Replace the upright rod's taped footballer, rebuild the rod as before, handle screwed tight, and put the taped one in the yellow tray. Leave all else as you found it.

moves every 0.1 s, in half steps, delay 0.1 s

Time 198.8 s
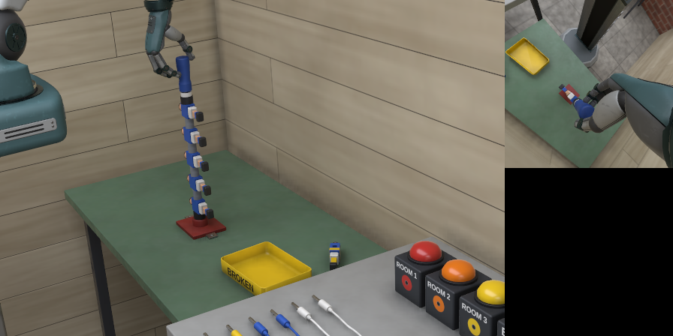C521 R450617728556580520425560473036t515521625i521572626m504572626e408508665

R498500512502616498500t502515497m500493498
R502500512502616500500
R504500512502616500500
R506500510500618500500
R510500508500616500500
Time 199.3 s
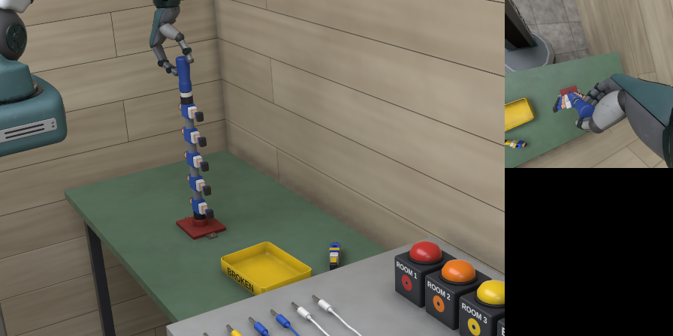C521 R450617729548580463437560548035t516522624i521571625m503572625e410513669

R510500506502616500500
R512498504502616498500
R512498502500616500500
R512500498500618500500
R512500496500618500500
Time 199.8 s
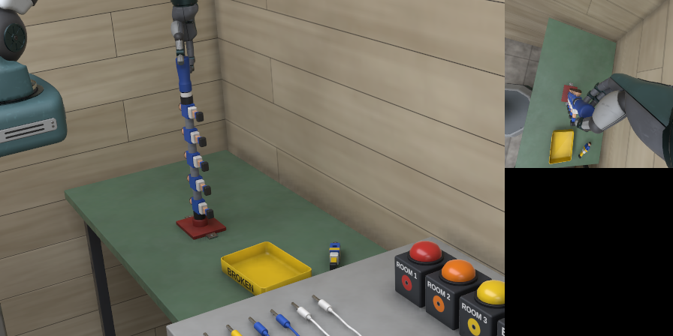C521 R451617729482580443524560576035t516522624i521571625m503571625e416516669

R510500494500616500500
R508500492498616502500
R506500490498616502500
R504500490498616500500
R502498488500616500500
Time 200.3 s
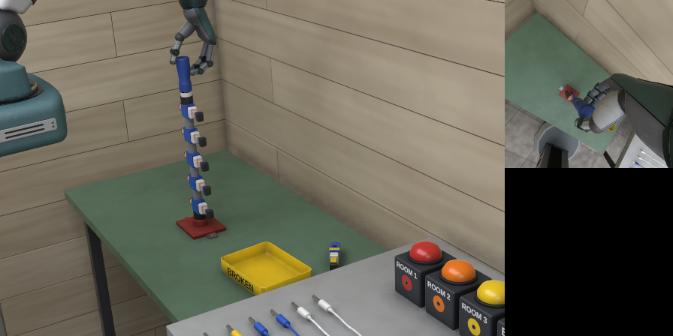C521 R451617729442580484577560521035t515521624i521571625m503571625e417513664

R500500488500616500500
R496500490498616502500
R494500490498616502500
R492500492500616500500
R490500494500616500500
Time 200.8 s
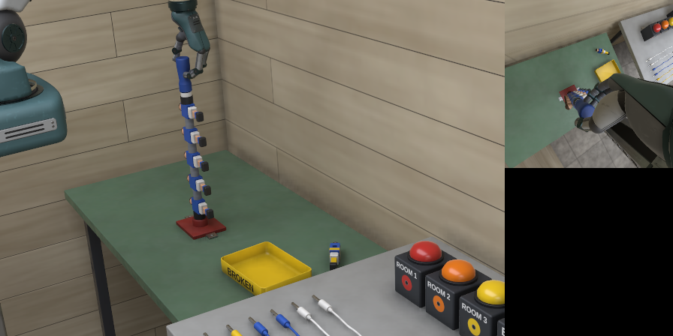C521 R451617728465580549547560435035t515522624i521571625m503571625e412506659

R490500496500614500500
R490500498500600500500t500515496
R492498500500578500500
R496498500500546500500
hold
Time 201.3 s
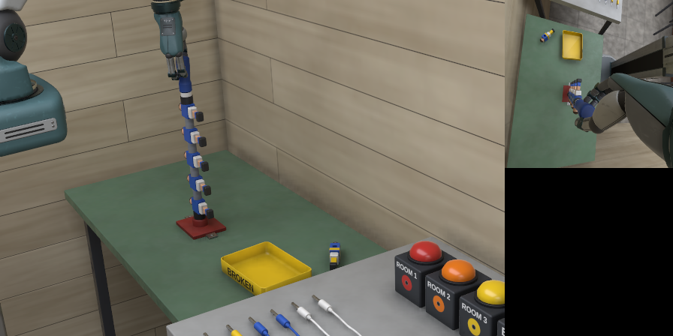C521 R451617728516580558478560423035t515522624i521571625m503572625e409505660

hold
hold
hold
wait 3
R500496498502506500500t500507499i500495499m501497499
R500496498502504500500t500499500i500499500m500499500
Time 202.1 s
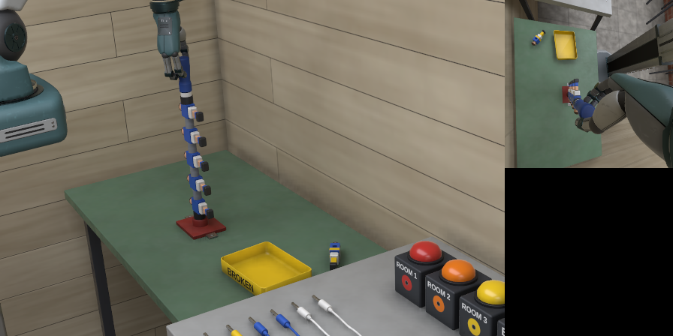C521 R451617728518580556475559424035t515522624i521571625m503572625e409505660

R504498498502474500500t500498500i500502500m500502500
R508498498502440500500t500496500i500504500m500504500
R510498500502410500500t500494500i500506500m500508500
R510500502502392500500t500493500
R510500504500386500500t500496500m501504500
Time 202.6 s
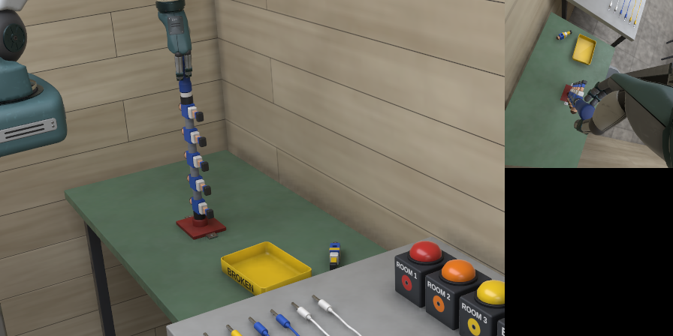C521 R451617728488580559516560422046t515516624i521577625m503578625e411505659

R508500506500384500500t500499500m501501500
R508500510500384500500
R506500510500382500500
R502500512502382500500
R498500512502384500500
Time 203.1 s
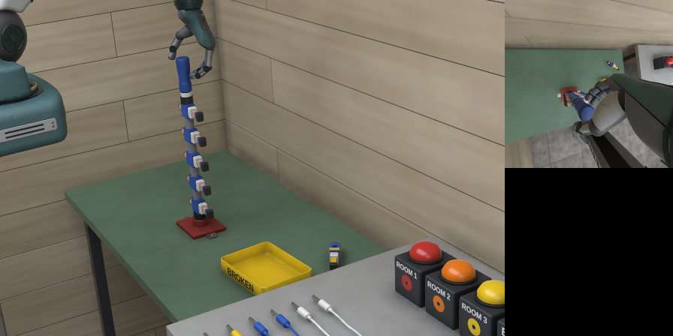C521 R452617729440580509579560487050t515514624i521579625m504580625e416510662

R496500510500384500500
R494500510500384500500
R492500510500384500500
R492500506500382500500
R490500504500384500500
